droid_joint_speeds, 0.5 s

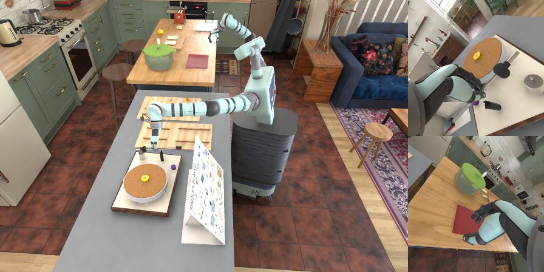R joints 114 91 -50 103 136 -130 96, 497 -327 325, 0 -1 -100, 98 -20 0, 37, tips 13 14 105, 20 64 106, 5 64 106. L joints 116 86 -113 42 115 -110 122, 493 714 151, 0 0 -100, 37 -93 0, 4, tips 13 -29 105, 20 -46 106, 6 -46 106. Torso joints 143. Base. Camera -37 1511 1089, 23 -70 -68, -95 -32 1

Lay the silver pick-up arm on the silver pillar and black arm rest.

[0.00, 0.00, 0.00, 0.00, 0.00, 0.00, 0.00, 0.53, 0.000, 0.000, 0.000, 0.000, 0.000, 0.000, 0.000, 0.000, 0.000, -0.10, -0.13, 0.09, -0.13, -0.09, 0.24, -0.35, 1.00, 0.000, 0.000, 0.000, 0.000, 0.000, 0.000, 0.000, 0.000, 0.000, 0.000, 0.000, 0.000, 0.000]
